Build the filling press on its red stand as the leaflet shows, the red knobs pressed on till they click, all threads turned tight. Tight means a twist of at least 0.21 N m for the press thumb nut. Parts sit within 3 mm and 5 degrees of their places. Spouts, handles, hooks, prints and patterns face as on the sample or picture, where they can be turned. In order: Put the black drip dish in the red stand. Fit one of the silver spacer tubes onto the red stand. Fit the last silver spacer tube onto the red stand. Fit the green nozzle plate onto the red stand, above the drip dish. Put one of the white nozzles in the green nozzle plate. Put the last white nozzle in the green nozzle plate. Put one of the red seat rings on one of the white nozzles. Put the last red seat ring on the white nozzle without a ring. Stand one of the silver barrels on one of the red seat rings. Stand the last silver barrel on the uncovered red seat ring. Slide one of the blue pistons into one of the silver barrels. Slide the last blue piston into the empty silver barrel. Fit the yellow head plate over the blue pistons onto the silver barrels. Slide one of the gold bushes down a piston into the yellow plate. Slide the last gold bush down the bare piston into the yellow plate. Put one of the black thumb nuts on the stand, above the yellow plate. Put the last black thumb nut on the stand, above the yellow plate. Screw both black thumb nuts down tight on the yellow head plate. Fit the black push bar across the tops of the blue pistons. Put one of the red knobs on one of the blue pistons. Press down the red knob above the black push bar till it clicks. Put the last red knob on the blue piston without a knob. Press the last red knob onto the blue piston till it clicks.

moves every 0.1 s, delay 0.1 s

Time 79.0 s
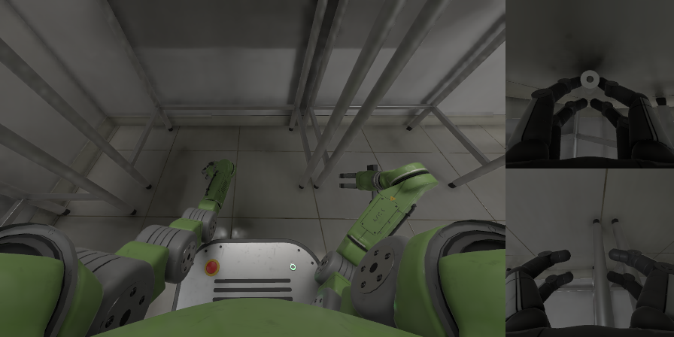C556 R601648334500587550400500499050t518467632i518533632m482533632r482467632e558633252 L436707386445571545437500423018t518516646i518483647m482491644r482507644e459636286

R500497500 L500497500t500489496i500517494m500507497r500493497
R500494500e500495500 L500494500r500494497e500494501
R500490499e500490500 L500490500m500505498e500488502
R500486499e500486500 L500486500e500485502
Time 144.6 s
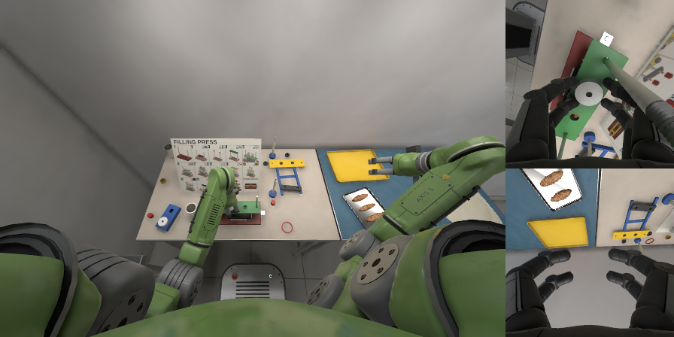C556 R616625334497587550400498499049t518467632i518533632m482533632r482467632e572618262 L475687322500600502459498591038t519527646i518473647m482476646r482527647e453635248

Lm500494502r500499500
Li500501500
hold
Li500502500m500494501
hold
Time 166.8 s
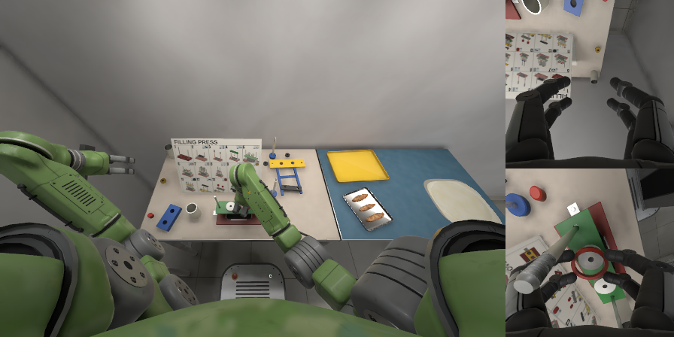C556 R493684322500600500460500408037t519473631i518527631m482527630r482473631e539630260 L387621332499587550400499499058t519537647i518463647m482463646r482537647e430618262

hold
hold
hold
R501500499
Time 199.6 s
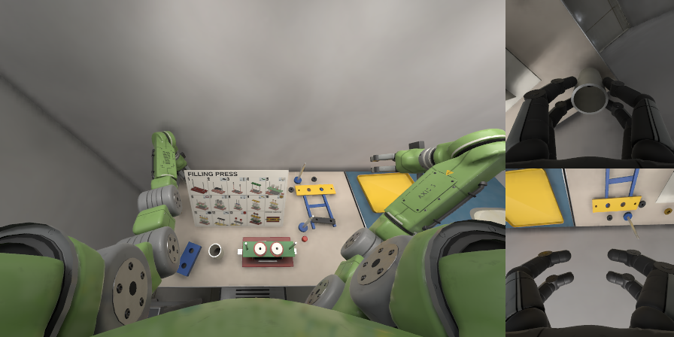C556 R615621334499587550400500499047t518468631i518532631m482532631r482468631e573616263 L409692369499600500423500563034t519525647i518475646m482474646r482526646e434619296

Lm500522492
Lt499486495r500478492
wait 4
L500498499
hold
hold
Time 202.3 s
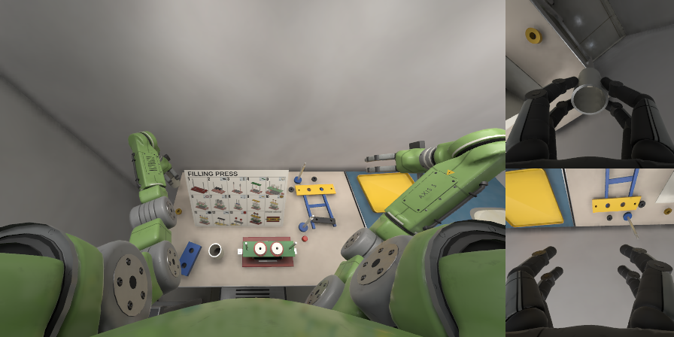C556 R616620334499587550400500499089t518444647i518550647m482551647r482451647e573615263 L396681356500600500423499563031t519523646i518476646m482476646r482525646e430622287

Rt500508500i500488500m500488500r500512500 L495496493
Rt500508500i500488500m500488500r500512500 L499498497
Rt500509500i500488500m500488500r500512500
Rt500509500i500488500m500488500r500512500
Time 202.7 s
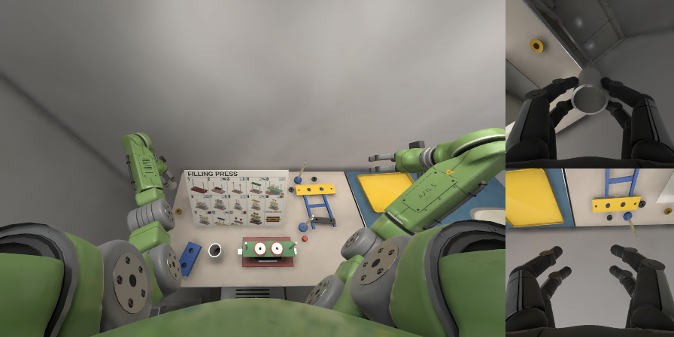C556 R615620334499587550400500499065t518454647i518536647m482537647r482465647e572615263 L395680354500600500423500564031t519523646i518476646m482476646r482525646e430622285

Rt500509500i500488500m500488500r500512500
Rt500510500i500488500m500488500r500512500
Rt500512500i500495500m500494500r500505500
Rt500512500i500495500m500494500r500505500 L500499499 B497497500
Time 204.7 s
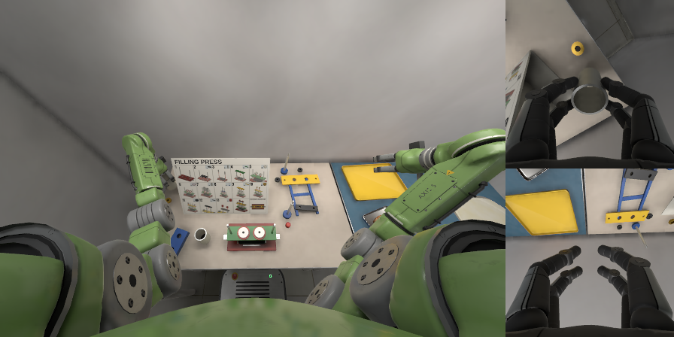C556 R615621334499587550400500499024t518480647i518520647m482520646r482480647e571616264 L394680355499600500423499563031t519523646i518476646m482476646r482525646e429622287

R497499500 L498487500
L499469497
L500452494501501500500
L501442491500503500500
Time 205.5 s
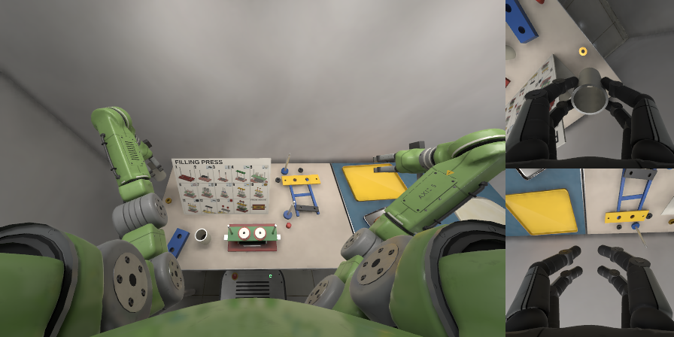C556 R616621334499587550400500499024t518480647i518520647m482520646r482480647e573616263 L397644347499600501429499570031t519523646i518476646m482476646r482525646e432606282

L545478473499510499500
L556497476499510500500
L561510479499509500500
L561517483499508499500
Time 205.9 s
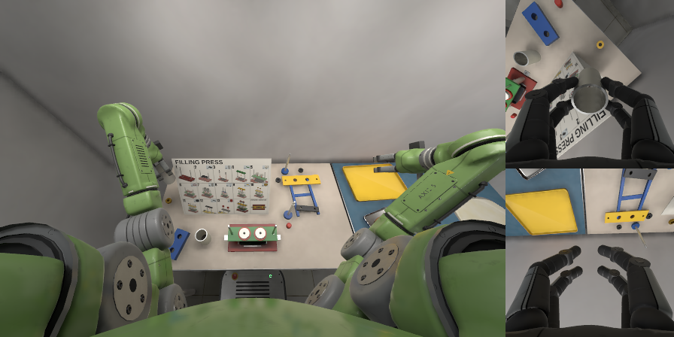C556 R615620334499587550400500499024t518480647i518520647m482520646r482480647e572616263 L419640338498600501439498579031t519523646i518476646m482476646r482525646e443605269

L560521485499507499500
L559521486499506499500t499487496
L559521484499505498500
L560521483499505498500
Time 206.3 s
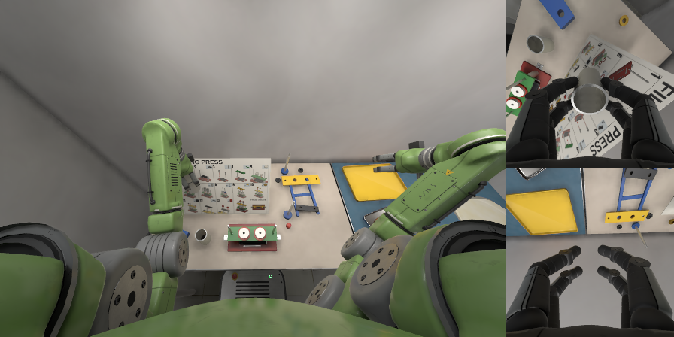C556 R615621334499587550400500499024t518480647i518520647m482520646r482480647e572616263 L445649332499600500447499585031t519523646i518476646m482476646r482525646e451613259

L560520481500505499500
L559518480500504499500e508514485
L559517477499504499500e506508485
L559515475499504499500e505505488
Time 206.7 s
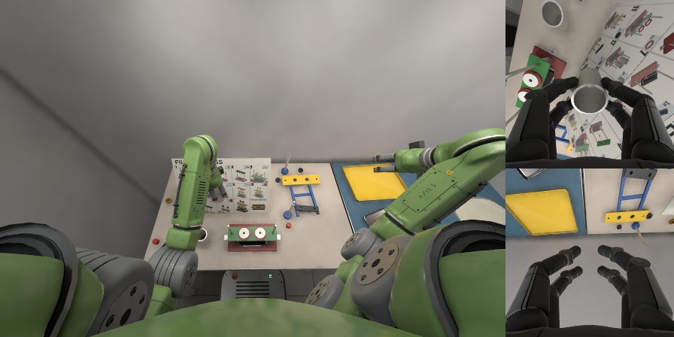C556 R615620334499587550400500499024t518480647i518520647m482520646r482480647e572615263 L470656324499600500452499588031t519523646i518476646m482476646r482525646e454619253

L557513472500503499500e503504489
L555511468500503498500e502504490
L552508462499503498500
L547506458499502499500e500502490
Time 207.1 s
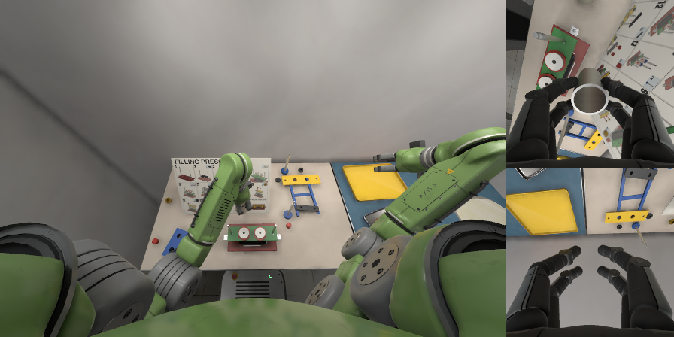C556 R615620334499587550400500499024t518480647i518520647m482520646r482480647e572615263 L494661311499600500456500590031t519523646i518476646m482476646r482525646e455620248

L538504459500502499500e497501490
L528504462
L517508471499501499500
L508510481499501499500
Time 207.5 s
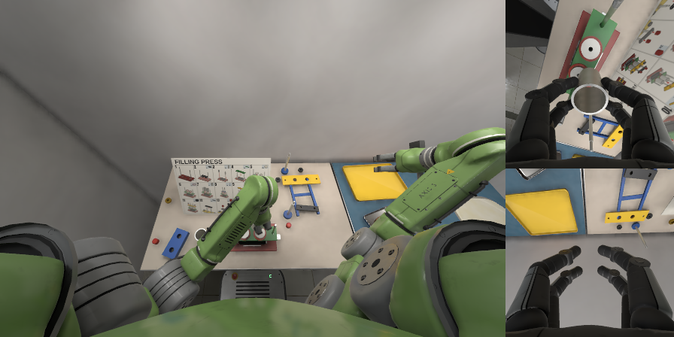C556 R615620334499587550400500499024t518480647i518520647m482520646r482480647e572615263 L507663296499600500458499591031t519523646i518476646m482476646r482525646e454622245

L503507490
hold
hold
hold
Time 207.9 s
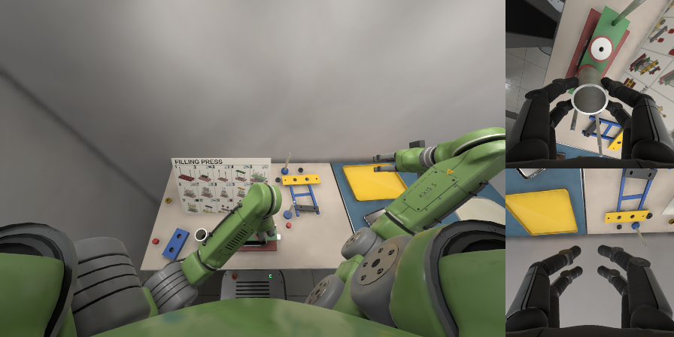C556 R615620334499587550400500499024t518480647i518520647m482520646r482480647e572615263 L508665294500600500458500591031t519523646i518476646m482476646r482525646e453623244

hold
hold
L499500499
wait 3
L500502496
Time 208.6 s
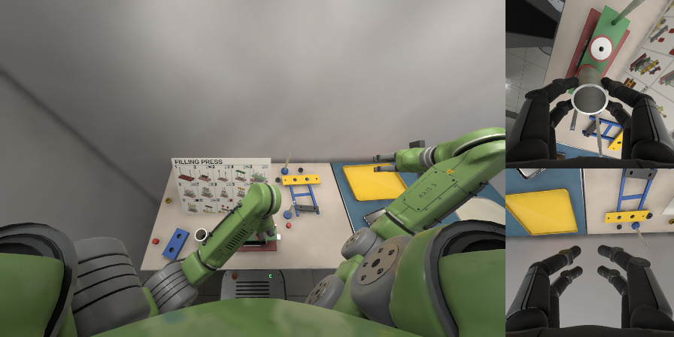C556 R615620334499587550400500499024t518480647i518520647m482520646r482480647e572615263 L508666294500600500458500591031t519523646i518476646m482476646r482525646e453623244

L502504494500500501500
L501503496
hold
hold
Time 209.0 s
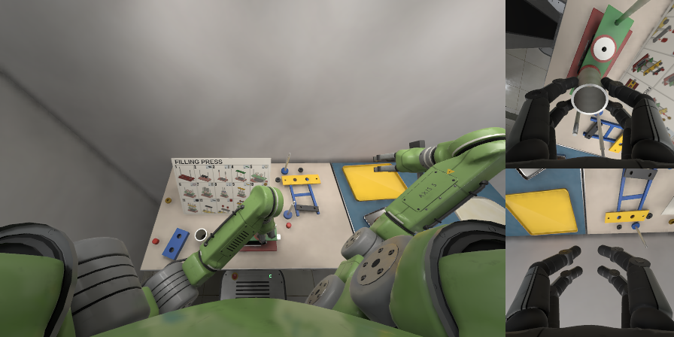C556 R615620334499587550400500499024t518480647i518520647m482520646r482480647e572615263 L509667293499600499458500591031t519523646i518476646m482476646r482525646e453624244

hold
L499500498r500477491
L499501498501500500500
L499502499
L499503499
L499504499
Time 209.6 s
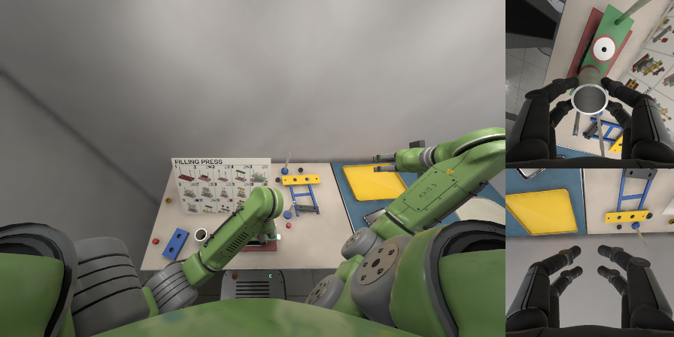C556 R615620334499587550400500499024t518480647i518520647m482520646r482480647e572615263 L509668293499600500458499591031t519523646i518476646m482476646r482524646e453625244

L499505499
L499504499
hold
hold
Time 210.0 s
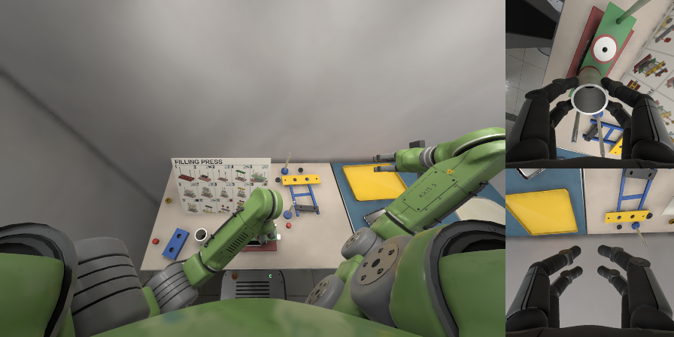C556 R615620334499587550400500499024t518480647i518520647m482520646r482480647e572615263 L509670293499600500458499591031t519523646i518476646m482476646r482525646e453626244

L499500499t500489497i500518494m500518494r500481493
Lt500496499i500508498m500508498r500492498
Lt500501500i500499500m500499500r500501500
hold
Lt500501500i500498500m500498500r500501500
Lt500502500i500498500m500498500r500501500
Lt500505500i500496500m500496500r500504500
Lt499508500i500494500m500494500r500506500
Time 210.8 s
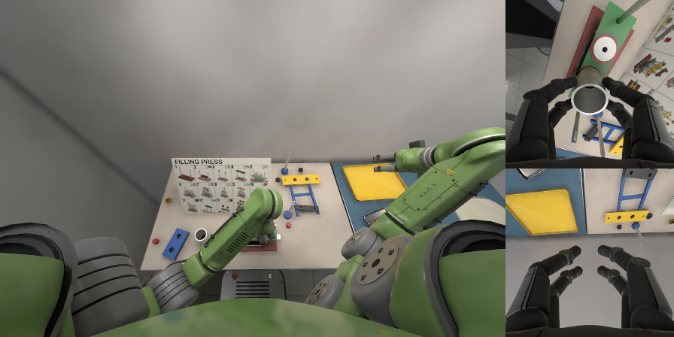C556 R615620334499587550400500499024t518480647i518520647m482520646r482480647e572615263 L509670293499600500458499591037t519526646i518473646m482472646r482527646e453626244

Lt499505500i500496500m500496500r500505500
Li500497500r500502500
hold
hold
L499487499
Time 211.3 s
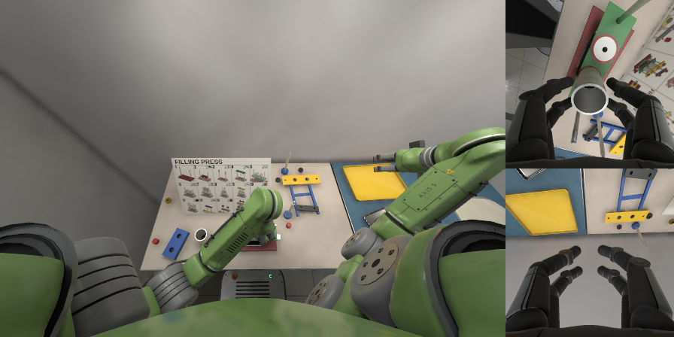C556 R615620334499587550400500499024t518480647i518520647m482520646r482480647e572615263 L509670293499600500458499591048t518532646i518468646m482468646r482532646e453626244

L499475499500499500500t500503500i500497500m500497500r500503500
L495470501500493500500
L490472504500485499500
L481480508501476499500t500503500i500497500m500497500r500503500
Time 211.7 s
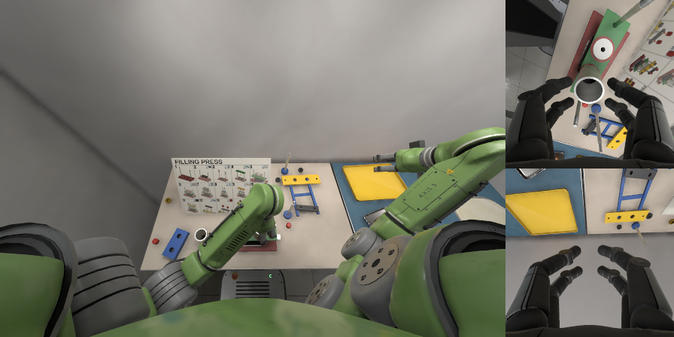C556 R615620334499587550400500499024t518480647i518520647m482520646r482480647e572615263 L508660293499600500452500588053t518534646i518466646m482466646r482534646e453620244

L474488511501469500500
L470495513501467500500
L468501514501467499500e494502492
Re500499500 L466505513502467499500e493504490
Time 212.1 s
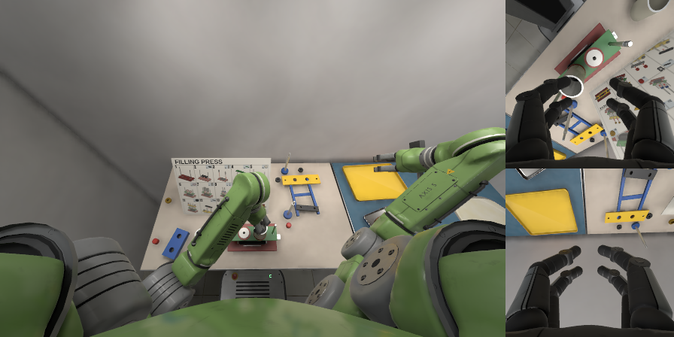C556 R615620334499587550400500499024t518480647i518520647m482520646r482480647e572615263 L497656299500600502418499557057t518537646i518464646m482464646r482536646e450620241

L465507511502467500500
L464510509502467500500
L463512507502467500500
L462514504502467501500
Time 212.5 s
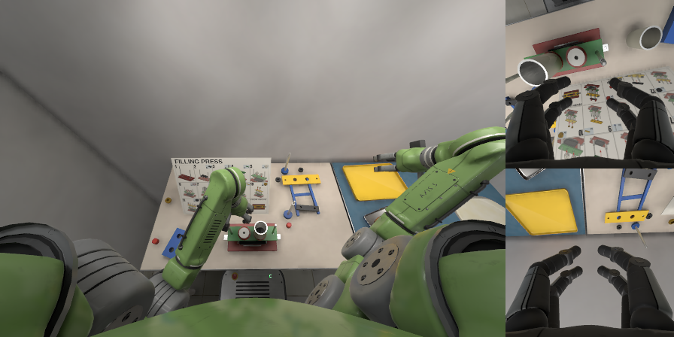C556 R615620334499587550400500499024t518480647i518520647m482520646r482480647e572615263 L482659304500600504401500510057t518537646i518464646m482464646r482536646e449625236

L463516501503467501500
L462518496503467501500
L462520492503467502500
L462522486503468502500
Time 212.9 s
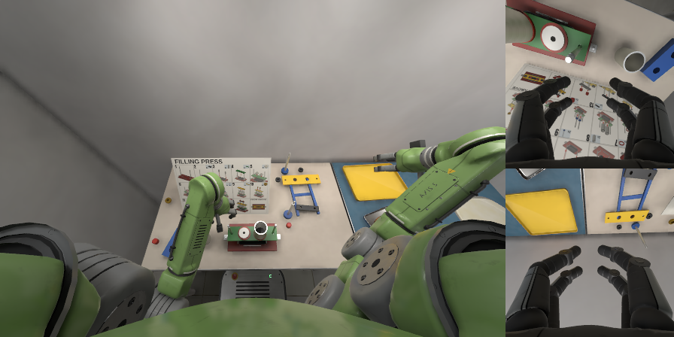C556 R615620334499587550400500499024t518480647i518520647m482520646r482480647e572615263 L465666304497600507408500461057t518537646i518464646m482464646r482536646e448632228

L463523481503469502500
L468523477502472502500e503501468
L474522477501476503500
L483520481501482502500
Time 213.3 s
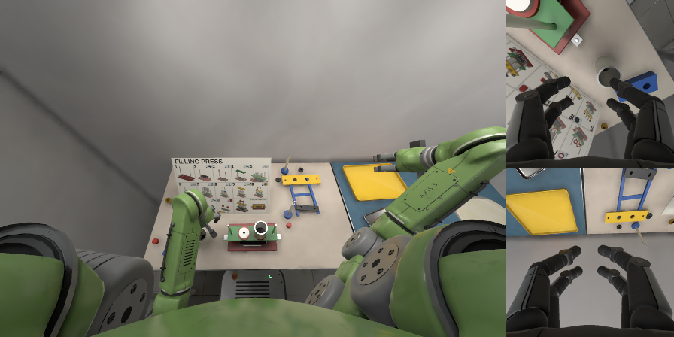C556 R615620334499587550400500499024t518480647i518520647m482520646r482480647e572615263 L450677296491599508434500425057t518537646i518464646m482464646r482536646e450634215

L490516487501489501500
L495509493501495501500
L498503498500498501500
hold
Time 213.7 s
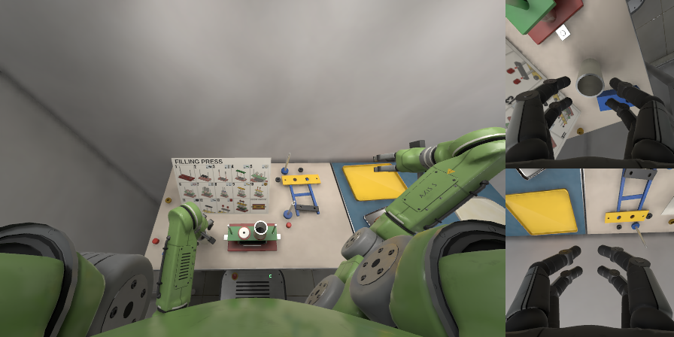C556 R615620334499587550400500499024t518480647i518520647m482520646r482480647e572615263 L446682291488599508446500416057t518537646i518464646m482464646r482536646e450635211

hold
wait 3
L500500500
hold
hold
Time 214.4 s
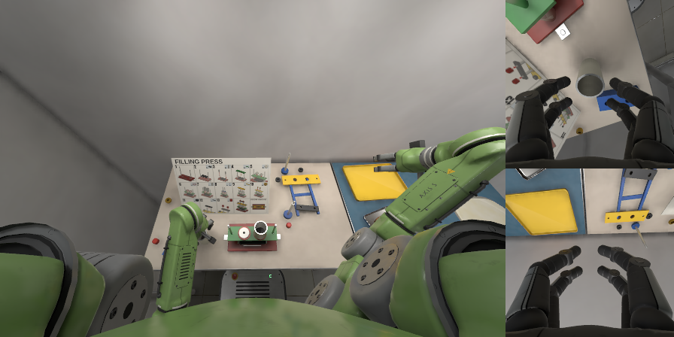C556 R615620334499587550400500499024t518480647i518520647m482520646r482480647e572615263 L447682291488599507446500416057t518537646i518464646m482464646r482536646e450635211

hold
L499509499
L499519499
L499521499
L499517499
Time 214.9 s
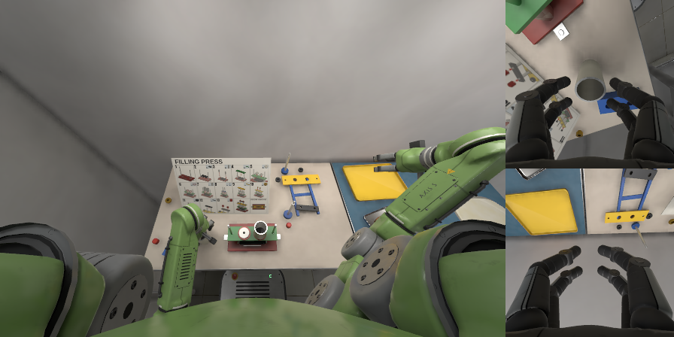C556 R615620334499587550400500499024t518480647i518520647m482520646r482480647e572615263 L446688291488599507446499416057t518537646i518464646m482464646r482536646e450636211

L500510499
hold
hold
L499500499t500497500i500502500m500502500r500497500
